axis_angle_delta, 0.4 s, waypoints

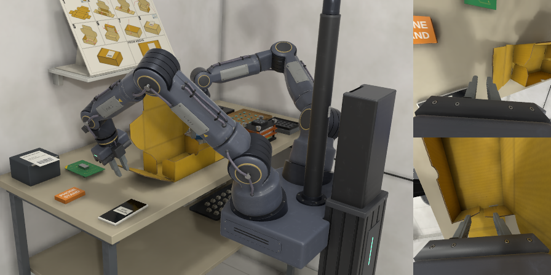R 497 -122 942, 1 0 -100, 100 -6 1, 51. L 489 269 946, 1 -40 -92, -10 -91 40, 20. Base. Camera -617 1252 1604, 58 -74 -35, -78 -62 2

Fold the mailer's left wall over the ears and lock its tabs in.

right position: 0.0 0.0 -0.5; rotation: 0.29 0.96 0.00 0.5; gripper: 5.2
left position: 0.6 -1.2 -3.2; rotation: -0.28 0.20 0.94 6.3
base: 0.0 0.0 0.0
